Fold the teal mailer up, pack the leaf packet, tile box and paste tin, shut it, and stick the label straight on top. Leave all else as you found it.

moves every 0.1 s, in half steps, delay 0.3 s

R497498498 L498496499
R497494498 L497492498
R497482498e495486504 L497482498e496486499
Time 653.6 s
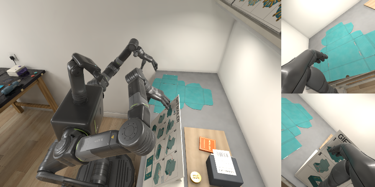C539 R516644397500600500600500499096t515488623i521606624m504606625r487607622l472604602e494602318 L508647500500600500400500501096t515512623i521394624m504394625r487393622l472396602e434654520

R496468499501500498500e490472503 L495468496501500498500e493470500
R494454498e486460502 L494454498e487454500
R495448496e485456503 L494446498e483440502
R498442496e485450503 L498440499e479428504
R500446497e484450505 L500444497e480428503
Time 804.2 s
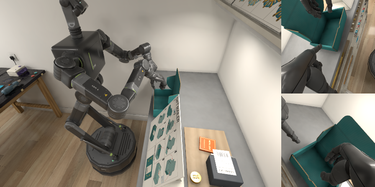C539 R522654452503600501596497527030t516524625i521569626m504569625r487569621l473571609e469620372 L509664503483597518434476571094t515517621i527356596m505460564r490462558l479462555e456648562

R503456456492490500500e498414460
R501448448494492502500e492404459
R500442442494496502500e485400459
R498438438496498504500e475398456
R494436437e465402458
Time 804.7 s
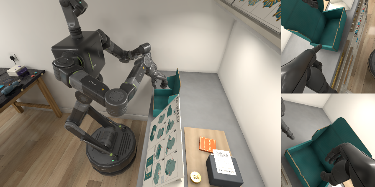C539 R524647445503600496594498534030t516524625i521569626m504569625r487569621l473571609e470605364 L509664503483597518434476571094t515517621i527356596m505460564r490462558l479462555e456648562

R492434439502502502500e458410461
R490432443504506502500e454416465
R487442449506506502500e452428469
R487448457508506502500e455444475
R488454467508506500500e461456480
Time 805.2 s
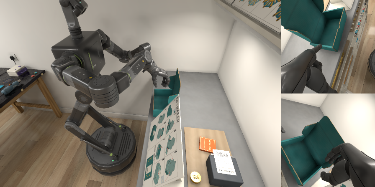C539 R523632430502600493593501536030t516524625i521569626m504569625r487569621l473571609e463580354 L509663503483597518434476571094t515517621i527356596m505460564r490462558l479462555e456648562

R492464475506504500500e471470486
R495476486504502500500e482480493
R496490494
hold
hold
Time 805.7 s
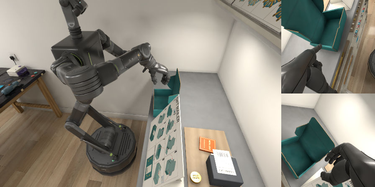C539 R521620420500600499595500531030t516524625i521569626m504569625r487569621l473571609e452567347 L509664503483597518434476571094t515517621i527356596m505460564r490462558l479462555e456648562

R498498500
hold
hold
hold
R498498502
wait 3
Ri500501500
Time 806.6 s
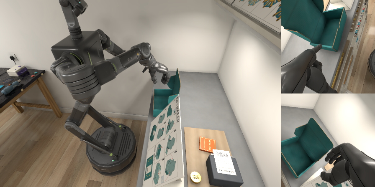C539 R520618419500600500595500530030t516524625i521569626m504569625r487569621l473571609e451566347 L509664503483597518434476571094t515517621i527356596m505460564r490462558l479462555e456648562

Rt499495501i501508502m500504501r500498499
Rt499483501i501520502m500514502r501484491l502491498
Rt499472500i502526500m501527502r502473473l505477487
Rt500471497i502524497m502530499r502475454l507468465
Rt501480497i502517497m502522498r502489459l503479457
Ri501509498r501498479l501493471
Rl500501489
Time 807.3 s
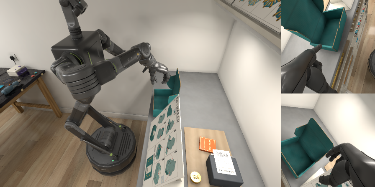C539 R520618419500600500595500530064t515507626i522589628m505584628r488551609l475559605e451566347 L509664503483597518434476571094t515517621i527356596m505460564r490462558l479462555e456648562

Rt500499500r500500498l501500498
Rr500500498l501500498
B500499501
Rr500500499 B498495507
Rr500501499l500500499 B496488516
B494480527
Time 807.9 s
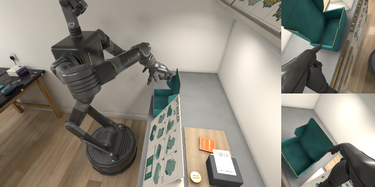C539 R520618419500600500595500530096t515487623i524606624m506606626r490539568l479538562e451566347 L509664503483597518434476571094t515517621i527356596m505460564r490462558l479462555e456648562

Rr500501499 B491472537
Rl500501499 B489465546
B488458554
B487453562
B486448569
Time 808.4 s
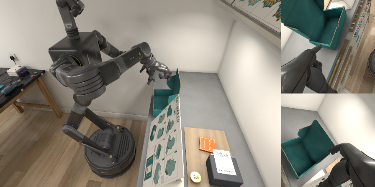C539 R520618421500600500593500538096t515487623i524606624m506606626r490540567l479538561e456566343 L502664503482597516429476566094t515517621i527356596m505460564r490462558l479462555e445648557

B486445572
B485442575
B484439579
B484440579
B485440579
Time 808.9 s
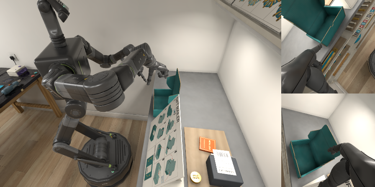C539 R518618423500600500581500558096t515487623i524606624m506606626r490540566l479539560e475566332 L481664499479597512415476547094t515517621i527356596m505460564r490462558l479462555e413648538

B485441578
B485443574
B486447569
B487451564
B488457557
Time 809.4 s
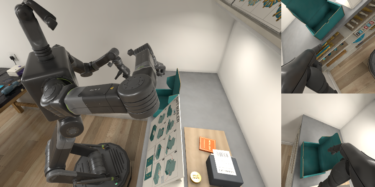C539 R514618425500600500560500580096t515487623i524606624m506606626r490540566l479539560e500566326 L457664486476597505405476520094t515517621i527356596m505460564r490462558l479462555e380648504

B489464548
B491471539
B493478530
B496485520
B498493510
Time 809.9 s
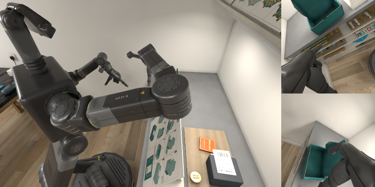C539 R513618425500600500540500592096t515487623i524606624m506606626r490540566l479539560e520566326 L442663472476597500403476498094t515517621i527356596m505460564r490462558l479462555e363648472

hold
hold
hold
hold
hold
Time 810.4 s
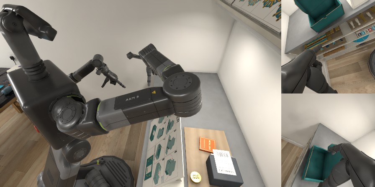C539 R512618426500600500534500594096t515487623i524606624m506606626r490540566l479539560e526566328 L438664468476597498403476491094t515517621i527356596m505460564r490462558l479462555e359648463

hold
hold
hold
hold
E488498
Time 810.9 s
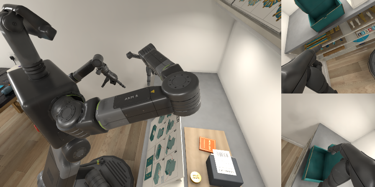C539 R511618426500600500534500594096t515487623i524606624m506606626r490540566l479539560e526566328 L438664468476597498403476492094t515517621i527356596m505460564r490462558l479462555e359648463

E462496
E429492
E401489
E389488
E398489
E426492
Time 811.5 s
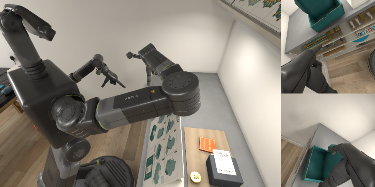C539 R511618426500600500534500594096t515487623i524606624m506606626r490540566l479539560e526566328 L438664469476597498403476492094t515517621i527356596m505460564r490462558l479462555e359648463

hold
hold
hold
hold
hold
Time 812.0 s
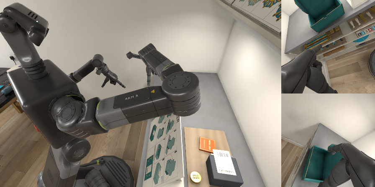C539 R511618426500600500534500594096t515487623i524606624m506606626r490540566l479539560e526566328 L438664468476597498403476492094t515517621i527356596m505460564r490462558l479462555e359648463

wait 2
R520502467496502488500t500501500i500499500m500499499
R540508436494504475500
R557506414492506469500
R561500407492506469500e493506421
R566494405494504475500e487510408
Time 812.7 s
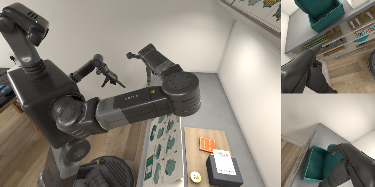C539 R513619425503600499535500594096t515488623i524605625m506606625r490540566l479539560e526566326 L438664469476597498403476492094t515517621i527356596m505460564r490462558l479462555e359648463

R568488406499502480500
R572486407502500488500
R573492410504500495500
R576502413504498499500
R578514415505496504500
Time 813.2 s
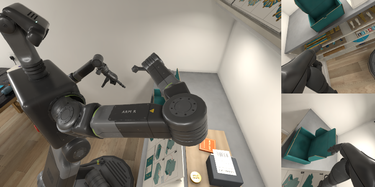C539 R530619402526596494538495593096t515488623i524605624m506605625r490540566l479539560e524569304 L438664468476597498403476492094t515517621i527356596m505460564r490462558l479462555e359648463

R577530422504496506500
R579546429504496508500
R574560442502496507500
R573572450500498506500
R569582461500498506500
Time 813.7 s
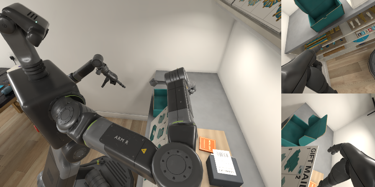C539 R550621380525597499536492593096t515488623i524605624m506605625r490540566l479539560e515582281 L438664468476597498403476491094t515517621i527356596m505460564r490462558l479462555e359648463

R566590471497498508500
R563592480495498507500e521496531
R559596485495498507500e527494544
R554596492495498507500
R546590496494498504500
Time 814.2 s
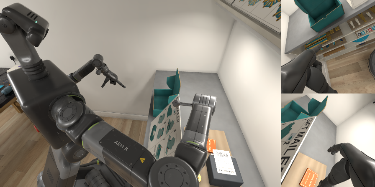C539 R568640368518598500534494594096t515488623i524605624m506605625r490540566l479539560e514587278 L438664468476597498403476491094t515517621i527356596m505460564r490462558l479462555e359648463

R528554499
R511518500498500499500
hold
R496494501
hold
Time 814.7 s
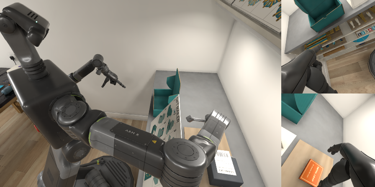C539 R581663366513599496532500595096t515488623i524605624m506605625r490540566l479539560e521587290 L438664468476597498403476492094t515517621i527356596m505460564r490462558l479462555e359648463

R500516500
R503546499
R504570499500498500500
R504576499
R503570499e511522527
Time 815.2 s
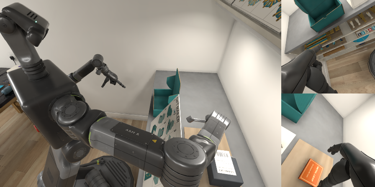C539 R581664365513599496533500594096t515488623i524605624m506605625r490540566l479539560e521588290 L438664468476597498403476491094t515517621i527356596m505460564r490462558l479462555e359648463

R498558499
R497548501
R497544501
R497536501
R498528499
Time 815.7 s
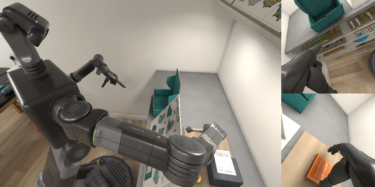C539 R582682365513599496532500595096t515488623i524605624m506605625r490540566l479539560e524594297 L438664468476597498403476492094t515517621i527356596m505460564r490462558l479462555e359648463

R498514499
R497504501
hold
hold
hold
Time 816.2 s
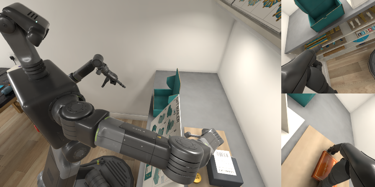C539 R582691365513599496532500595096t515488623i524605624m506605625r490540566l479539560e524599300 L438664468476597498403476492094t515517621i527356596m505460564r490462558l479462555e359648463

hold
R497496501
hold
hold
R497498501
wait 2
Rt500508502i500492501m500493501
hold
Rt500506501i500493500m500494500
Ri500495500m500495500
Ri500495500m500495500
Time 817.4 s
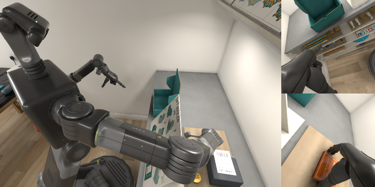C539 R582691365513599496532500595096t515490623i524602625m506603625r490540566l479539560e524599300 L438664468476597498403476492094t515517621i527356596m505460564r490462558l479462555e359648463

Rt500496499i500499500m500495500
Rm500495500
Rm500495500
Rm500495500
Rm500499500
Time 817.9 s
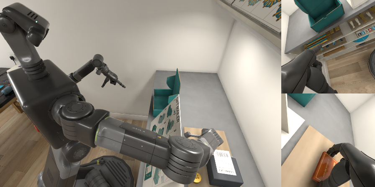C539 R582691365513599496532500595084t515494625i524594625m506594625r490540566l479539560e524599300 L438664468476597498403476492094t515517621i527356596m505460564r490462558l479462555e359648463

Rt500507502i500496501m500499500r500500499l500500499
Rt500513503i499494501m500497500r500500497l500500498
Rt500516503i499492501m500494500l501500497
Rt500513502m500492499r500500497
Rr500500497l501500497
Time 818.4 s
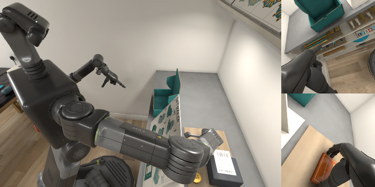C539 R582691365513599496532500595085t515492624i524593625m506590625r490540566l479539560e524599300 L438664468476597498403476492094t515517621i527356596m505460564r490462558l479462555e359648463

hold
Ri500495500r500500497l500500498
Rl500500498
Rr499500497l500500498
R497496501
R497488501r500501498l500501498
R497478501
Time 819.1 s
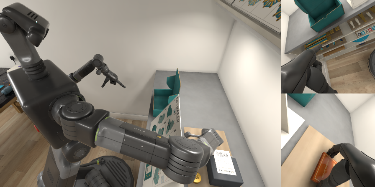C539 R582691365513599496532500595080t515495625i524590626m506590625r491540559l479539554e524599300 L438664468476597498403476492094t515517621i527356596m505460564r490462558l479462555e359648463

R498454499
R499430504t499511502r499501499l500501499
R500408517499502502500e500454489
R502396535501504504500e501452498
R500390542500506506500t500512502r500502499l500501500e503456503
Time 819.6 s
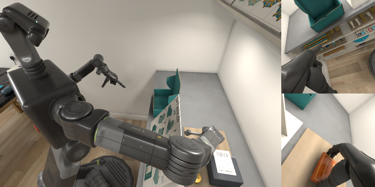C539 R582685365513599496532500595080t515495625i524590626m506590625r491541557l479540552e524597298 L438664468476597498403476492094t515517621i527356596m505460564r490462558l479462555e359648463

R493390542500508506500e499456504
R488388540501510504500
R479386539501512503500
R467390539499514502500
R457394537500516500500e493472491
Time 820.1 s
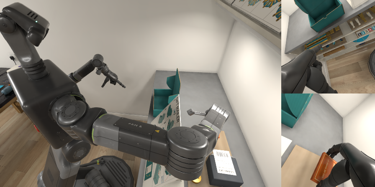C539 R582659374509599496537501593080t515495625i524590626m506590625r490543556l478542551e524585297 L438664468476597498403476491094t515517621i527356596m505460564r490462558l479462555e359648463

R446400538500518500500
R436406541501520498500
R425418547501520498500
R419430554501520498500
R414446562500522500500
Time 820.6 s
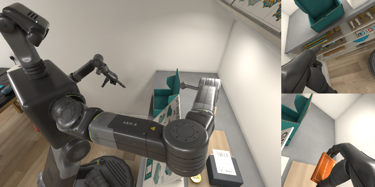C539 R572633383508600495549501587080t515495625i524590626m506590625r490543556l478542551e522577295 L438664468476597498403476492094t515517621i527356596m505460564r490462558l479462555e359648463

R413460569500522500500e507454556
R413474577500520500500e508450571
R414486579500520500500e507452586
R414500584499520502500e506460600
R418512585499520502500e502468611
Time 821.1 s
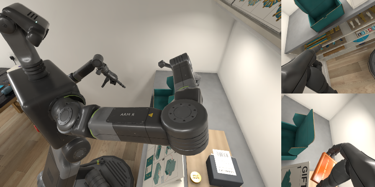C539 R552618398509599494564499577080t515495625i524590626m506590625r490543556l478542551e523568302 L438664468476597498403476492094t515517621i527356596m505460564r490462558l479462555e359648463

R424524587500522500500e496472618
R428534587500522500500t501511502
R436548583500524500500
R444560580500526500500
R456574574500528500500
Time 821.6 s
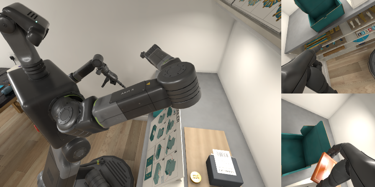C539 R532621420508599491577500564080t515495625i524590626m506590625r490543556l478542551e523558328 L438664468476597498403476492094t515517621i527356596m505460564r490462558l479462555e359648463

R467586567498530499500e472542619
R485596552498534499500e471552604
R500604540498536499500e472562590
R522606523501536498500e480574567
R535604509501536498500e490592545
